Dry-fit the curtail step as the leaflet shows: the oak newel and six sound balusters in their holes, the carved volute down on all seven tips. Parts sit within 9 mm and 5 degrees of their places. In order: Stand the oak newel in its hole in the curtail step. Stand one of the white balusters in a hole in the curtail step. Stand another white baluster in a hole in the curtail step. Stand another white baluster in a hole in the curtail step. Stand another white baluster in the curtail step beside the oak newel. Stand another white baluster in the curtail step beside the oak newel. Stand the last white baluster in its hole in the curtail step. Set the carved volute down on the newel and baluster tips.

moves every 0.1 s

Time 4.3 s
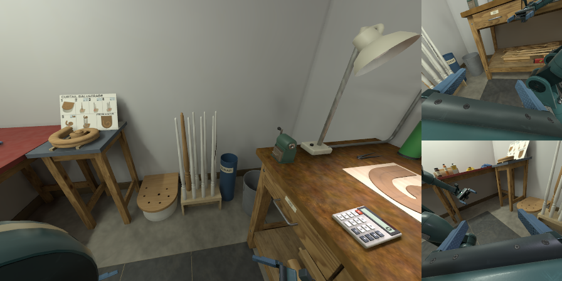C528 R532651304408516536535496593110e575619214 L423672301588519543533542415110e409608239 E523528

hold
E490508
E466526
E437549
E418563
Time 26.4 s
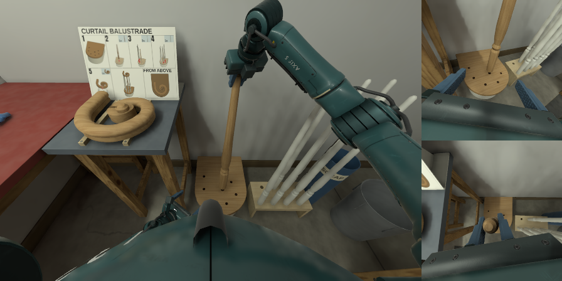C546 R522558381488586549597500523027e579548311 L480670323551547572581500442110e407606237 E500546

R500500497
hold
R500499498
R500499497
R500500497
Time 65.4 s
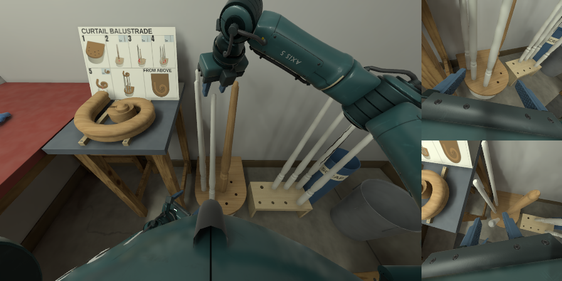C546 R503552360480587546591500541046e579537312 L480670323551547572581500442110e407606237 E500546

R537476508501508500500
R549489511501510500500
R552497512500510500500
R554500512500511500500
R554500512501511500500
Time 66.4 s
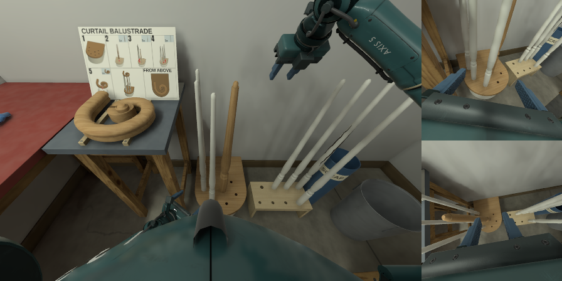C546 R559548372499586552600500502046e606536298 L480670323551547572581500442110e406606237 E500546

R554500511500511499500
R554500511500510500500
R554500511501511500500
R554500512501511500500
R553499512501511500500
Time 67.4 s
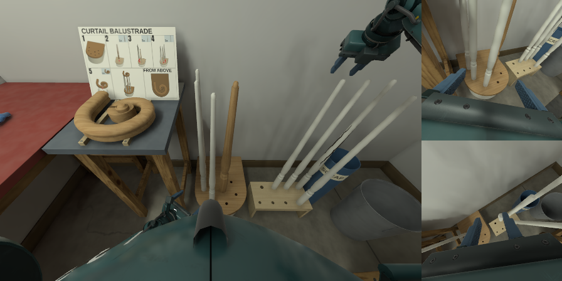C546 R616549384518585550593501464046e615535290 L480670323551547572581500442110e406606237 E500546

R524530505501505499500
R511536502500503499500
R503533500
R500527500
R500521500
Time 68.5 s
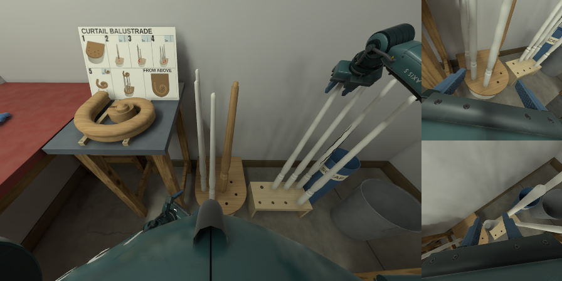C546 R620568385521585549592500461041e617542286 L480670323551547572581500442110e406606237 E500546

R500500500500500500460
hold
hold
hold
R500498500
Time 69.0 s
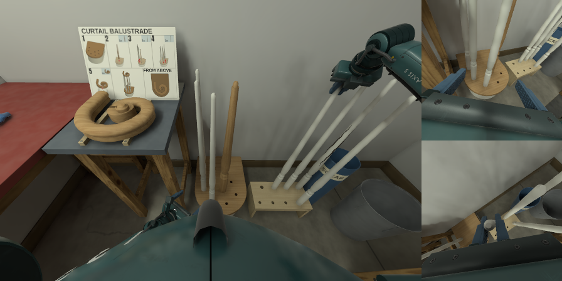C546 R620568385521585549592500461017e617542286 L480670323551547572581500442110e406606237 E500546

R500490500
R500480500
R499472500
R496469500
R485472503501499500500
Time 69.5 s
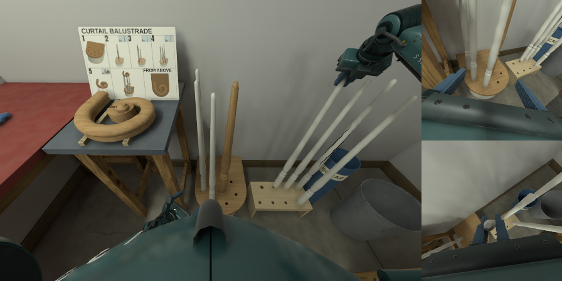C546 R620558385521585549592500461016e616538288 L480670323551547572581500442110e406606237 E500546

R471477507501497500500
R458487513501493500500
R451495518500489500500
R448499518500485500500
R449499516500483501500
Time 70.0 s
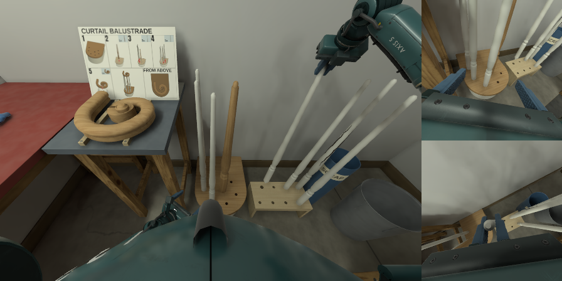C546 R598552392513585551597500476016e607536297 L480670323551547572581500442110e406606237 E500546

R451499511501482501500
R451499505501481500500
R452499502500480500500
R451499500500481500500
R449499500500482500500
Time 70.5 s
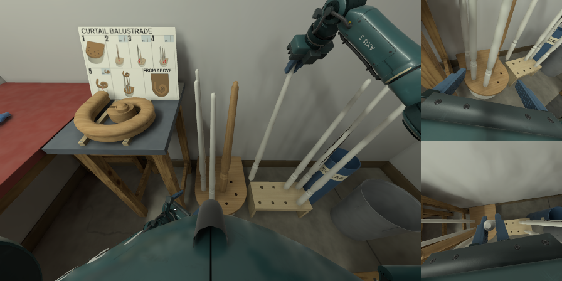C546 R571552395494585553599500511016e600536302 L480670323551547572581500442110e406606237 E500546

R450499500500483500500
R456502499500486500500
R463505499500490500500
R472508500500493500500
R477508500500496500500
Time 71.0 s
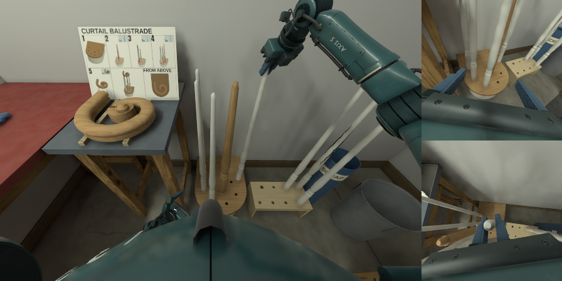C546 R549555396482585550594500533016e592537307 L480670323551547572581500442110e406606237 E500546

R482507500500498500500
R486504500500498500500
R489502500
R492501500
R493500500
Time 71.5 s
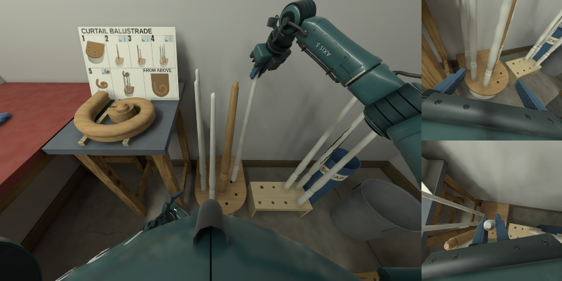C546 R542557396481585550593500536016e589539309 L480670323551547572581500442110e406606237 E500546

R494500500
R495500500
R496499500
hold
hold
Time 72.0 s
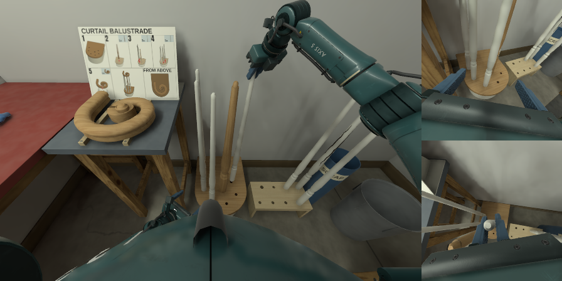C546 R540558396481585550593500536016e587539309 L480670323551547572581500442110e406606237 E500546

hold
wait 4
R499500499
R499502499
R499503499
R499502499
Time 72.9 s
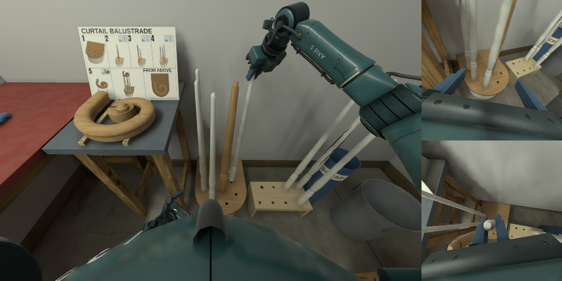C546 R539559396481585550593500536016e587539309 L480670323551547572581500442110e406606237 E500546

R499502499
R499502499
R500502499
R500502499
R500503500
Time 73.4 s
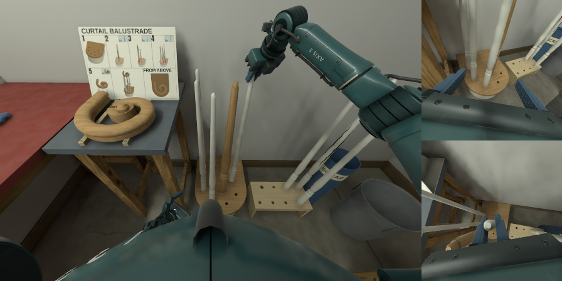C546 R539561396481585550593500536016e588540309 L480670323551547572581500442110e406606237 E500546

R500503500
R500504500
R500504499
hold
hold
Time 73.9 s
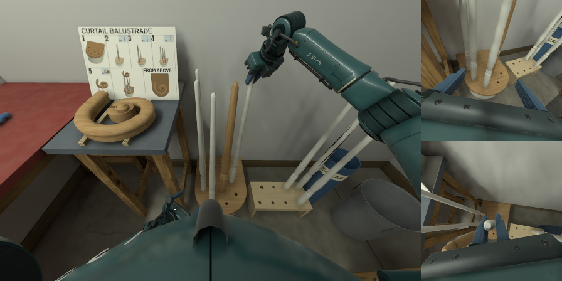C546 R539563396481585550593500536016e588541309 L480670323551547572581500442110e406606237 E500546

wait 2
R500504500
R500510501
R500513501
R500511501
R500506500
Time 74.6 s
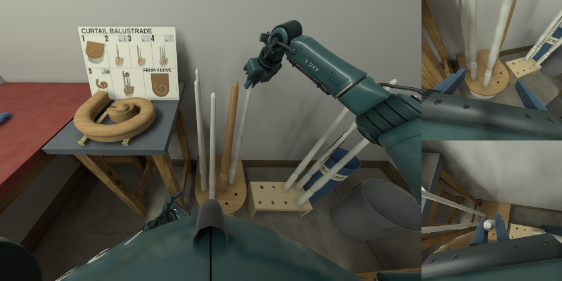C546 R539568396481585550593500536016e588544308 L480670323551547572581500442110e406606237 E500546

hold
hold
hold
R500502500499500500530
hold
hold
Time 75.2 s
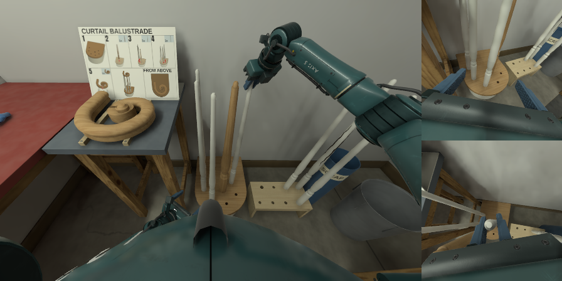C546 R539568396481585549593501536026e588544308 L480670323551547572581500442110e406606237 E500546

hold
hold
hold
R500494500
R500483500
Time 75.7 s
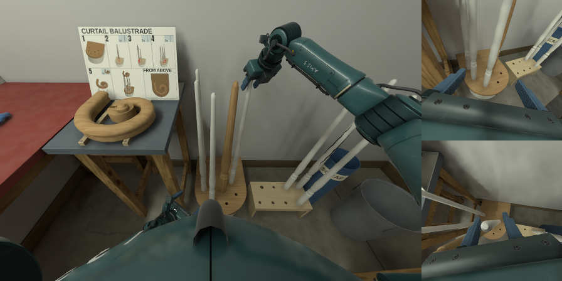C546 R539568396481585549593501536046e588544309 L480670323551547572581500442110e406606237 E500546

R500468500
R502456500
R514458499501503500500
R534471497501509500500
R551486496501513500500
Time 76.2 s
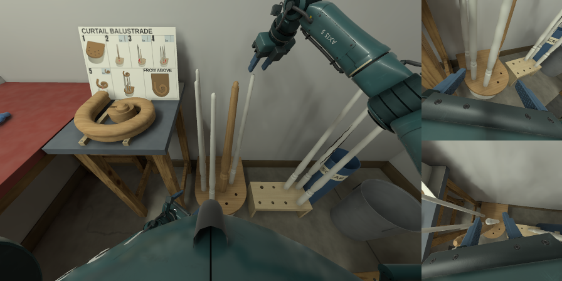C546 R546549395484584551595500530046e589534308 L480670323551547572581500442110e407606237 E500546

R557495495501514499500
R557499494501514499500
R557500494501514500500
R558500495501514500500
R557500495501514500500
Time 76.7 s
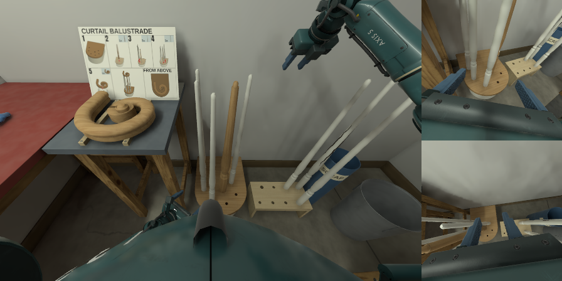C546 R577548392498583555600499504046e604535300 L480670323551547572581500442110e406606237 E500546

R557500494501514500500
R558500494501514500500
R557500494501514500500
R557500494501514499500
R558499494501514499500
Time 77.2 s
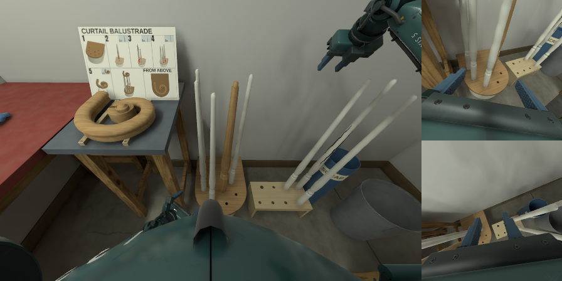C546 R608548389513582555598500478046e613535292 L480670323551547572581500442110e406606237 E500546

R557499494501514500500
R557500493502515500500
R556500493502515499500
R550508494501512499500
R536522496500509500500
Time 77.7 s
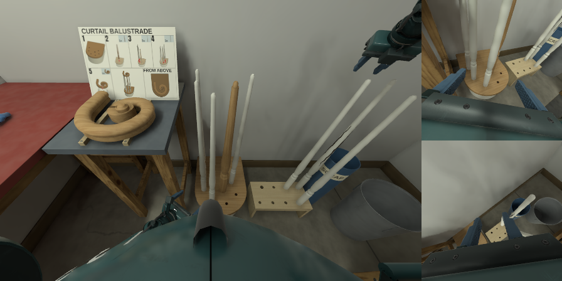C546 R637549386527581552589500454046e616534288 L480670323551547572581500442110e406606237 E500546

R522533498500506500500
R510536499
R502531500
R499526500
R499517500
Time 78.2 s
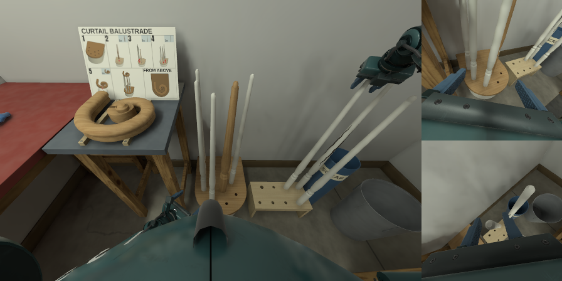C546 R643566385529581551586500450046e619541285 L480670323551547572581500442110e406606237 E500546

R500508500
hold
hold
hold
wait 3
R500500500500500500460
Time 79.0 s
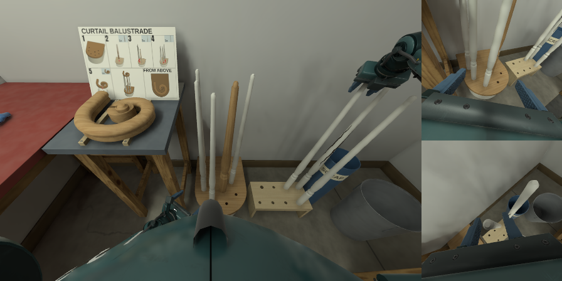C546 R643568385529581551586500450046e619542285 L480670323551547572581500442110e406606237 E500546

R500500500500500500460
R500500500500500500460
R500500500500500500464
hold
hold
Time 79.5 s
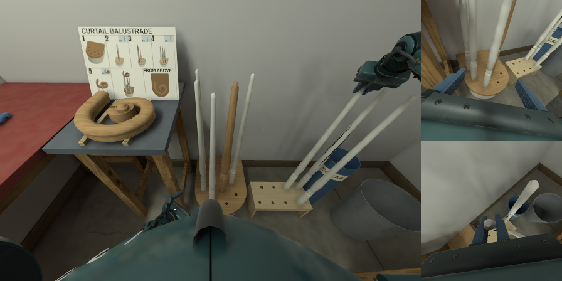C546 R643568385529581551586500450017e619542285 L480670323551547572581500442110e406606237 E500546

R500498500
R500491500
R499481500
R499472500
R497469499
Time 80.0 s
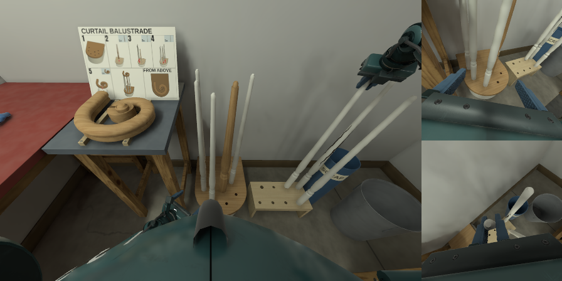C546 R643561385529581550586500450016e618539286 L480670323551547572581500442110e406606237 E500546

R486472496
R471477494501498500500
R459487488501496500500
R452496482501494500500
R450500478500491500500
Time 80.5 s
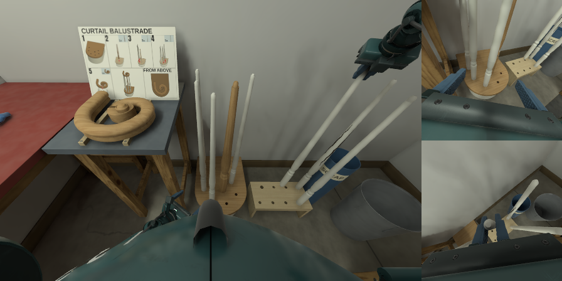C546 R627552380527580553589500454016e621538282 L480670323551547572581500442110e406606237 E500546

R449500478499489500500
R447499481500488500500
R445499486500486500500e503499496
R444500492500485500500
R443500497500485500500
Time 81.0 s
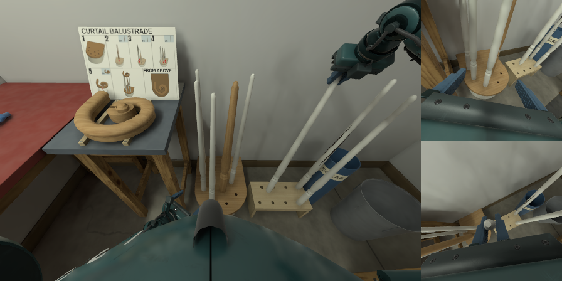C546 R598552371514581557597500476016e623539280 L480670323551547572581500442110e406606237 E500546

R442499500500486500500
R443499500500486501500
R445499500500487501500
R447499500501489500500
R453502500501492500500
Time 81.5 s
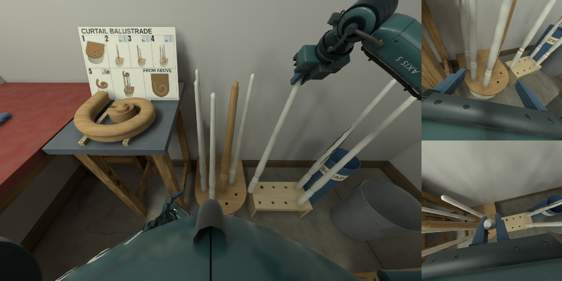C546 R568552371499581559600501500016e615540289 L480670323551547572581500442110e406606237 E500546

R462505500500494500500
R471508500499496500500
R478508500
R483507500500499499500
R486505500500499500500
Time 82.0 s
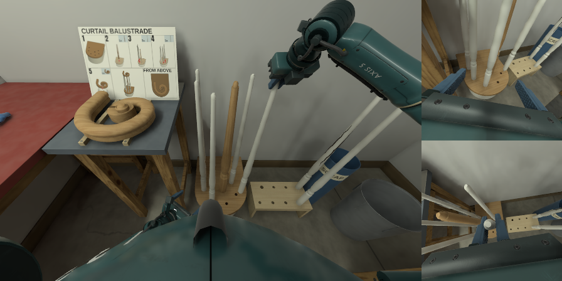C546 R553556372496581559600500507016e609541296 L480670323551547572581500442110e406606237 E500546

R489503499500499500500
R491501499
R493500500
R494500500
R495499500
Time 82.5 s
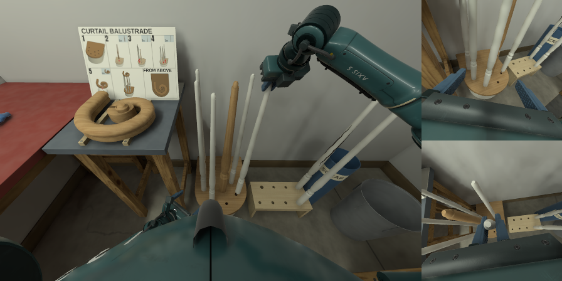C546 R548558372495581559600500508016e606542298 L480670323551547572581500442110e406606237 E500546

R496499499
R497499499
hold
R500499500
hold
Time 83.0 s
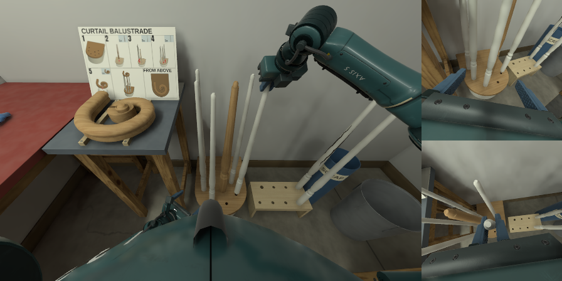C546 R547558372495581559600500508016e605542298 L480670323551547572581500442110e406606237 E500546

hold
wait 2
R500500499
R499501498
R499502498
R499502498
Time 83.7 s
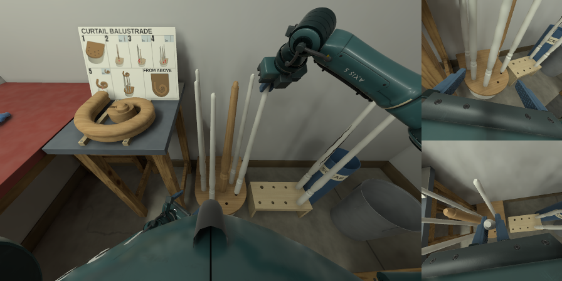C546 R546558371495581559600500508016e606542298 L480670323551547572581500442110e406606237 E500546

R500502498
R500502498
R499502499
R499502499
R500503499
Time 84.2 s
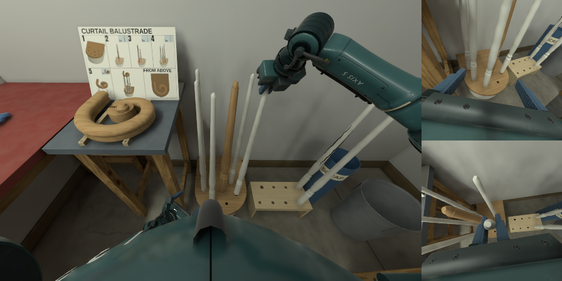C546 R546560371495581559600500508016e606543298 L480670323551547572581500442110e406606237 E500546

R501503499
R500504500
R500504500
hold
hold
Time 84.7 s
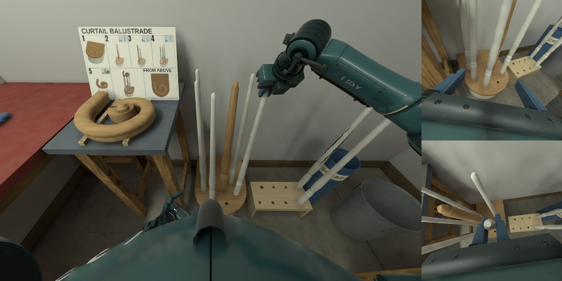C546 R546562371495581559600500508016e606544297 L480670323551547572581500442110e406606237 E500546

hold
R499505501
R499511502
R500513502
R500511502499500500500
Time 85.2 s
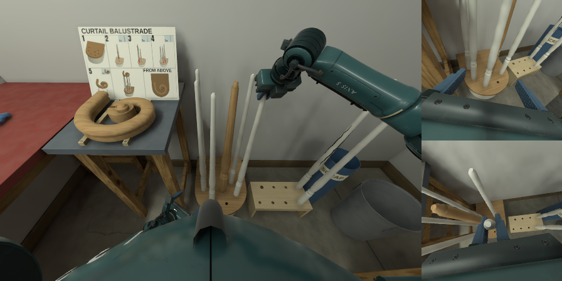C546 R546566371495581559600500508016e606546297 L480670323551547572581500442110e406606237 E500546

R500506501
hold
hold
hold
R500502500500500500530
hold
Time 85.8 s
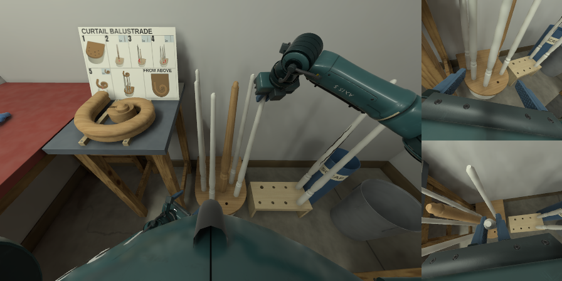C546 R546568372495581559600500508023e606546297 L480670323551547572581500442110e407606237 E500546

hold
hold
hold
hold
R500494500
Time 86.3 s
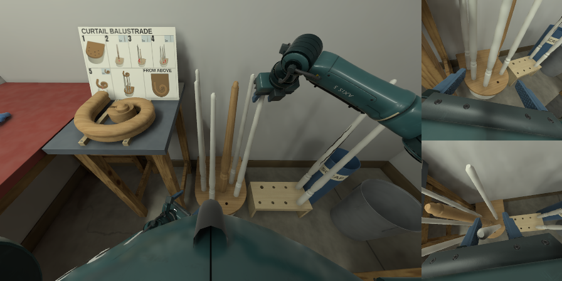C546 R546568372495581558600500508046e606546297 L480670323551547572581500442110e407606237 E500546

R500484500
R500470500e496483505
R501458500e496477505
R512459499499502500500
R531470496499506500500
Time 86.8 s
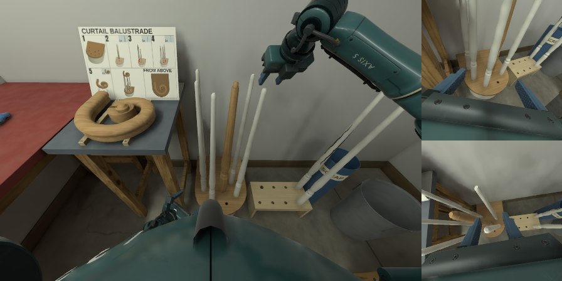C546 R550551372497581558600500505046e605538299 L480670323551547572581500442110e407606237 E500546

R546484494499509500500
R553493493499510501500
R554499492498511501500
R555501492498512500500
R555501492499511500500
